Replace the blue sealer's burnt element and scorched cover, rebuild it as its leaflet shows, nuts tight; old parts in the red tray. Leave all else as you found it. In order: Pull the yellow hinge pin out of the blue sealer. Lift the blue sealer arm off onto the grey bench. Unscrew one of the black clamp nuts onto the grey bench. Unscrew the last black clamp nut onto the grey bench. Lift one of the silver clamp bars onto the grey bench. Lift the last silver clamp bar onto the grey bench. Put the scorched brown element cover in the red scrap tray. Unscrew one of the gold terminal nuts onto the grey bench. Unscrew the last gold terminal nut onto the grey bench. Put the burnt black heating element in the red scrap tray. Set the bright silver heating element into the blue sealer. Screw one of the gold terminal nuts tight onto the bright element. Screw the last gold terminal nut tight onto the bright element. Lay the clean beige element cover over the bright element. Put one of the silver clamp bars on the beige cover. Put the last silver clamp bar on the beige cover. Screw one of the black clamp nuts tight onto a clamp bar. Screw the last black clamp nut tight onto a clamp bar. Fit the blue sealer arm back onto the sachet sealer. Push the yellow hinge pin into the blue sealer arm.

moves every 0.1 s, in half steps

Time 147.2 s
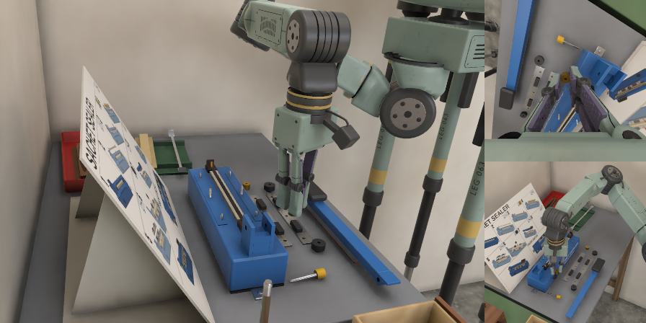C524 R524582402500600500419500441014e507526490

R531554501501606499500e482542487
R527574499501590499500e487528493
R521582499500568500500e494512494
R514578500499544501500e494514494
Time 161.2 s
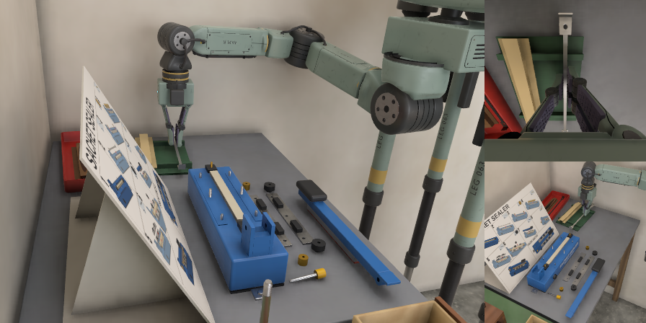C524 R461602512500600500597500524005e542547553

R515434464e497472491
R528424434501498499500e489462483
R539432410501496499500
R546452392
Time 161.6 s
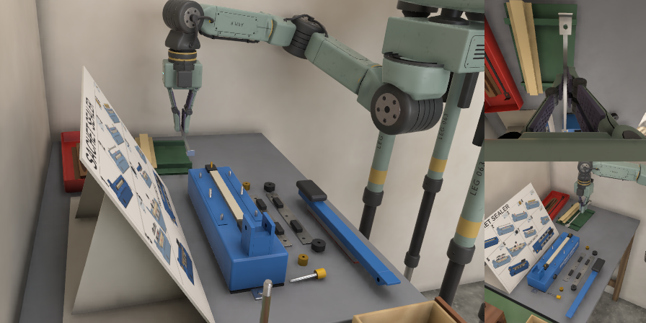C524 R468586496499600501597501526005e540539550

R551476385499498499500
R552492384499498499500
R552498384499496499500
R552500381
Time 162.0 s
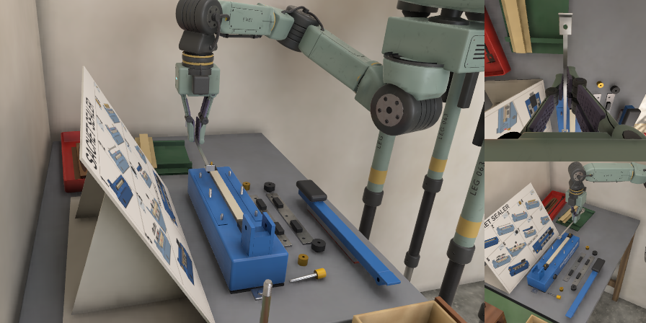C524 R479584471499600501596500528005e534534543

R552502378499496499500
R552502381e450490445
R551500388497498500500
R543506403497498500500
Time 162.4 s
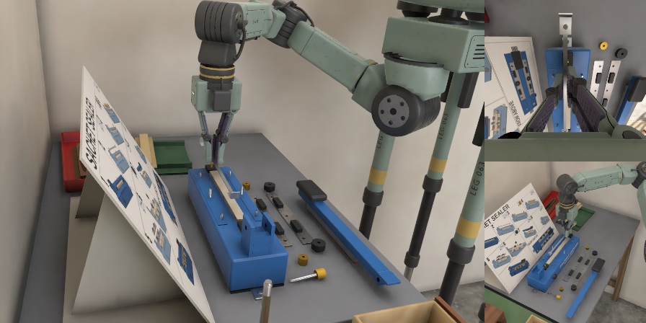C524 R490584446499600501596500529005e524530531

R533516424
R521520452
R511514473
R503508492
